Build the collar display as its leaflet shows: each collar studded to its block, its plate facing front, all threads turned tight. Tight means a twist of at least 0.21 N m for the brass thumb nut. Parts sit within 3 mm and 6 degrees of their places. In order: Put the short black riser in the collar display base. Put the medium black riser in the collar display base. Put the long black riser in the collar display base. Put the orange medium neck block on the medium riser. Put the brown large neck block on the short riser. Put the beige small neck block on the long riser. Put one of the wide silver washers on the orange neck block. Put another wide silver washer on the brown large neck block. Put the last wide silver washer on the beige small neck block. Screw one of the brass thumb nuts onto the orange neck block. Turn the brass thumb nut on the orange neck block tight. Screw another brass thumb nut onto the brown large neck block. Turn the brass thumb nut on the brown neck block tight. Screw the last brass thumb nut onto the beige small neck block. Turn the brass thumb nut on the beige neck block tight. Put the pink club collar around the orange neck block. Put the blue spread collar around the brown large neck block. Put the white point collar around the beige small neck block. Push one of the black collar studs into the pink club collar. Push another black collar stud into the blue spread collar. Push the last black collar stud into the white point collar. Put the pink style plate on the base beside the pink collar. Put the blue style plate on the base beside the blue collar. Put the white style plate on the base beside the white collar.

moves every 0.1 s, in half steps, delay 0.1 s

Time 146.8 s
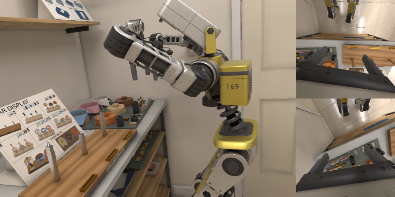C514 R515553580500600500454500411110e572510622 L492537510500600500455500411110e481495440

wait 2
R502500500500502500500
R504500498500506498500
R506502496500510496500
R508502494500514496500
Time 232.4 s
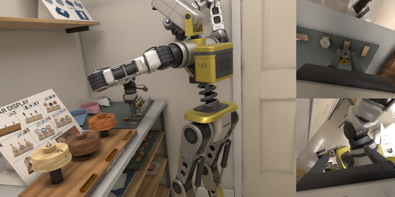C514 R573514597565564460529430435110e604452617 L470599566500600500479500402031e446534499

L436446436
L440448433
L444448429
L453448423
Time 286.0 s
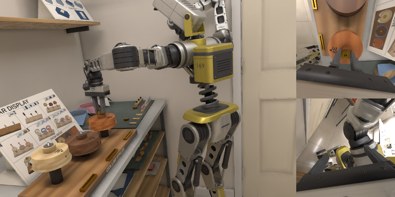C514 R577514597561564455524430433110e610452614 L439573507499600500417500556028e483509451

L502502504500610500500e500504500
L502502502498610500500
L502502502498610500500e498508500
L502502502498612500500
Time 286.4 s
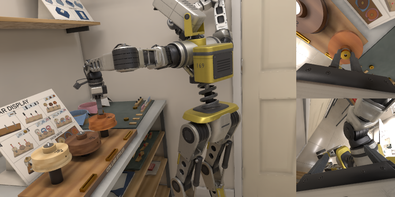C514 R577514597562564455524430433110e610452614 L439573507499600500486500599028e483510450

L502502502498612498500
L502502502498602498500e498502500
L502500502498564500500
hold
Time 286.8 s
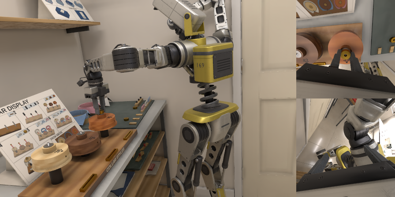C514 R577514597562564455524430433110e610452614 L439573508499600500563500578028e483511450

hold
hold
L502500500500500500510
hold
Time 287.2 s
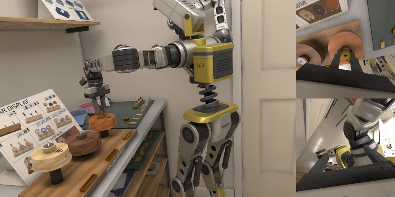C514 R577514597562564455524430433110e610452614 L439573508499600500570500571028e483511450

hold
hold
L500500500500474500500
L500500500500430500500
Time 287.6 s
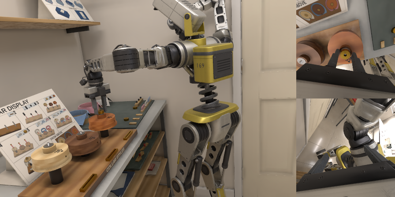C514 R577514597561564455524430433110e610452614 L440573508499600500569500573038e483511450

L500500500500400500500e500498500
L500502500500392500500
L500500500500390500500e498502500
L500500500502390500500
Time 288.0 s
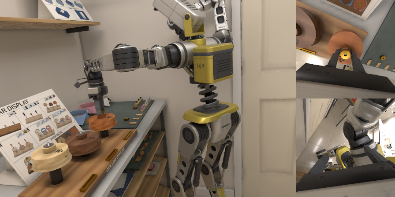C514 R577514597561564455524430433110e610452614 L440573508499600500502500600038e483510451

L498500500502390500500
L500500500500390500500e500496500
L500500500500390500500
L500500500500390500500e498504500
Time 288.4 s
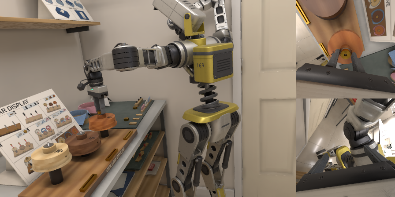C514 R577514597562564455524430433110e610452614 L439573508499600500427499568038e483509451

L500500500500390500500
L500500500502390500500
L500500500502390500500
L500500500500390500500e500498500
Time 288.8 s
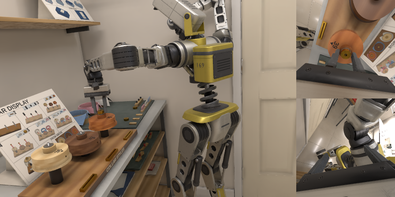C514 R577514597561564455524430433110e610452614 L439573508499600500400499492038e483509451

L500500500500390500500
L500500502500390500500e498502500
L500500500502390500500
L500500500502390500500
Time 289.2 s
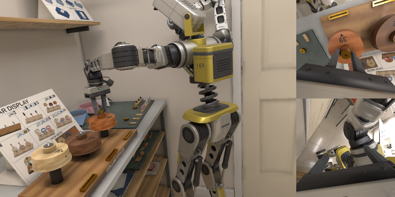C514 R577514597561564455524430433110e610452614 L439573508499600500439499420038e483508451

L500500500500390500500e500496500
L500500500500390500500
L500500500502390500500e502498500
L500500500502390502500
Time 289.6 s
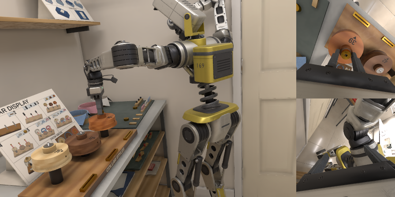C514 R577514597562564455524430433110e610452614 L439573508500600500518500402038e483507451

L500500500500390500500e498502500
L500500500500390500500
L500500500500390500500
L500500500502390500500e502496500
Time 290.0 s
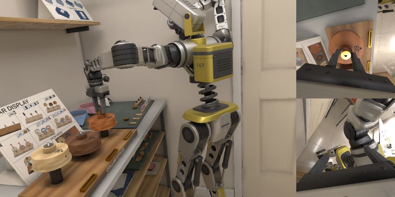C514 R577514597561565455524430433110e610451614 L439573508499600500585500448038e483507451

L500500500502390502500
L500500500500390500500
L500500500500414500500e500500500
L500500500500460500500
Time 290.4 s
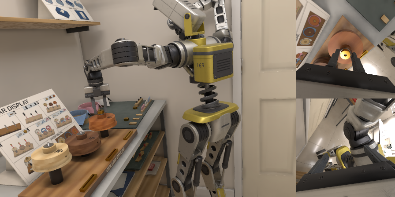C514 R577514597561564455524430433110e610452614 L439573508499600500596501526038e483505451

L500500500500490500500
hold
L500500500500502500462
hold
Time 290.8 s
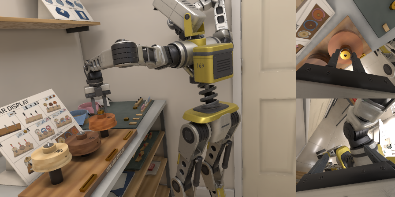C514 R577514597561564455524430433110e610452614 L439573508499600500593501536038e483506451

L500500500500500500500
hold
L500500500500524500500
L500500500500570500500
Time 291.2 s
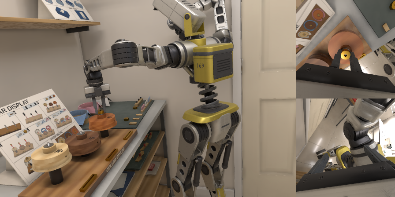C514 R577514597561564455524430433110e610452614 L439573508499600500594501534026e483506451

L500500500500600500500
L500500500500608500500e500510498
L500500500498610500500
L500500500498610500500
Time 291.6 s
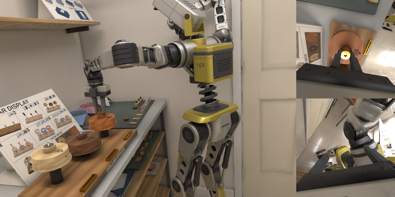C514 R577514597561565455524430433110e610452614 L439573508499600500592501462026e483507451

L500500500498610500500e500504500
L500500500498610500500
L498500500498610500500
L498500500498612500500e498502500
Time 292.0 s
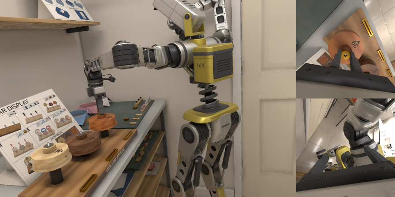C514 R577514597562564455524430433110e610452614 L440573508499600500534501406026e483507451

L498500502498612500500
L498500502498610500500e496508500
L498500502498610502500
L498500502498610502500
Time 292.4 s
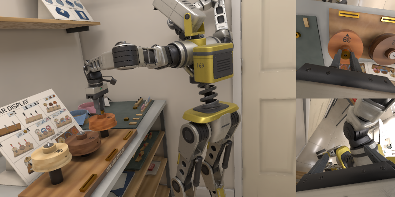C514 R577514597561565455524430433110e610452614 L440573507500600501452500412026e483508451

L498500502498610502500e498504500
L498500502498610502500
L498500504498612502500
L500500504498612502500e498506500
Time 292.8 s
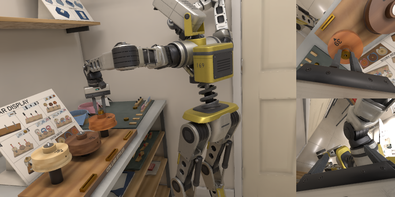C514 R577514597561565455524430433110e610452614 L439573507500600500403500476026e483509451

L500500504500610502500
L500500504500610500500
L500500504500610500500e498504500
L500500504500610500500
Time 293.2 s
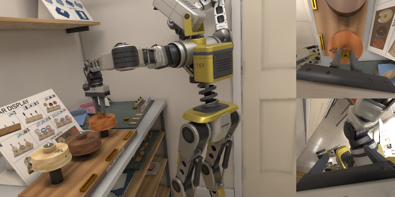C514 R577514597561564455524430433110e610452614 L439573507500600500417500556026e483509451

L500500504500612500500e500504500
L502500502498612500500
L502500502498610500500e498508500
L502500502498610500500
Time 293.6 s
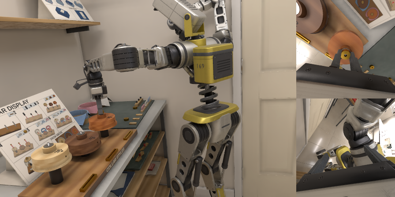C514 R577514597562564455524430433110e610452614 L439574507499600500487500599026e483510451

L502500502498610500500
L502500502498610500500e500500500
L502500502498586500500
L502500502498542500500
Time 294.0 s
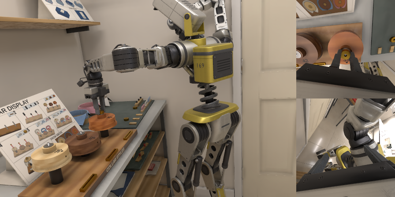C514 R577514597562564455524430433110e610452614 L439574508499600500563500578026e483510450

hold
hold
L502500500498500500512
hold
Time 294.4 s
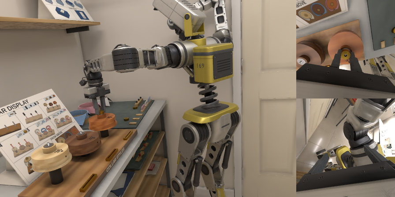C514 R577514597562564455524430433110e610452614 L439574508499600500571500571026e483510451

hold
hold
L500500500500492500500
L500500500500452500500
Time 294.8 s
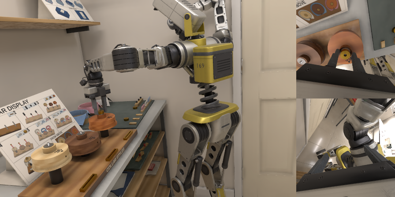C514 R577514597561564455524430433110e610452614 L440574508499600500570501571038e483510451

L500500500500412502500e500502500
L498500500502394502500
L500500500502390500500
L500500500500388500500e498502500
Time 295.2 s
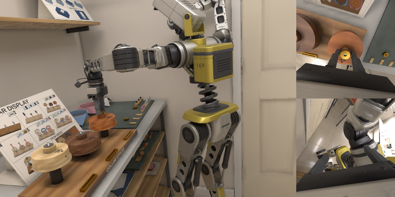C514 R577514597561564455524430433110e610452614 L439574508499600500513500599038e483510451

L500500500500390500500
L500500500502390500500
L500500500502390500500e502496500
L500500500500390500500
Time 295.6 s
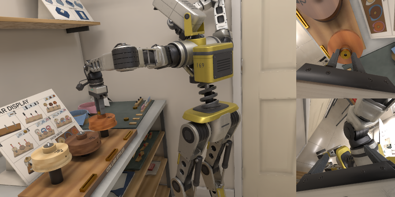C514 R577514597562564455524430433110e610452614 L439574508499600500434499576038e483509451

L500500500500390500500e500498500
L500500500500390500500
L500500500500390500500e498502500
L500500500502390500500
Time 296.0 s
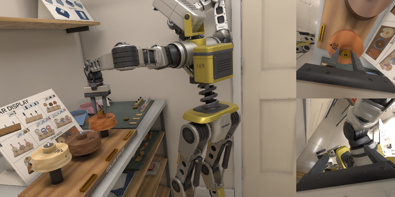C514 R577514597562564455524430433110e610452614 L439574508499600499400499502038e483509451

L500500500502390500500
L500500500500390500500e500496500
L500500500500390500500
L500500500502390500500e500502500
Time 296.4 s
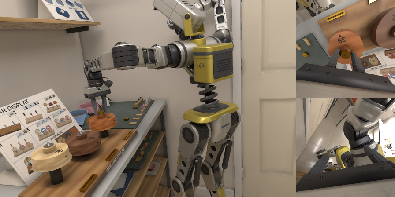C514 R577514597562564455524430433110e610452614 L439574508499600500432499427038e483508451

L500500500502390500500
L500500500500390500500
L500502500500390500500e500498500
L500500500500390502500
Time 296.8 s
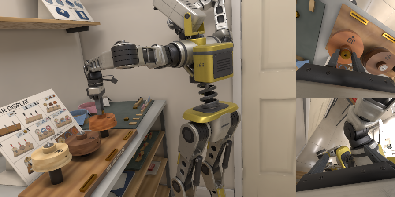C514 R577514597561564455524430433110e610451614 L439574508500600500508500400038e483507451

L500500500500390500500
L500500500502390500500e502496500
L500500500502390502500
L500500500500390500500e502498498
